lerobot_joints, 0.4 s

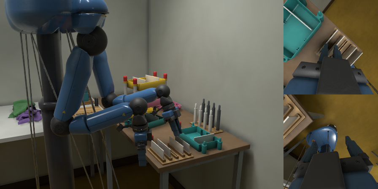R joints 10 -29 139 0 -106 0, 263 -248 97, 7 -1 -100, -17 -99 0, 94. L joints -32 7 105 5 -88 -12, 478 -53 105, 30 -29 -91, -70 -72 0, 20. Torso joints 697. Base. Camera 109 -1200 636, 15 95 -27, 99 -16 -1
{"right_j1.pos": 10.2, "right_j2.pos": -28.5, "right_j3.pos": 138.8, "right_j4.pos": 0.1, "right_j5.pos": -106.3, "right_j6.pos": -0.4, "right_grip.pos": 100, "left_j1.pos": -31.6, "left_j2.pos": 6.9, "left_j3.pos": 104.9, "left_j4.pos": 5.4, "left_j5.pos": -87.6, "left_j6.pos": -11.7, "left_grip.pos": 21, "t1.pos": 696.8, "forward.pos": 0.0, "left.pos": 0.0, "turn_left.pos": 0.0}

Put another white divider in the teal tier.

{"right_j1.pos": 10.2, "right_j2.pos": -28.5, "right_j3.pos": 138.8, "right_j4.pos": 0.1, "right_j5.pos": -106.3, "right_j6.pos": -0.4, "right_grip.pos": 100, "left_j1.pos": -33.6, "left_j2.pos": 3.8, "left_j3.pos": 107.9, "left_j4.pos": 11.0, "left_j5.pos": -89.8, "left_j6.pos": -25.1, "left_grip.pos": 21, "t1.pos": 696.8, "forward.pos": 0.0, "left.pos": 0.0, "turn_left.pos": 0.0}
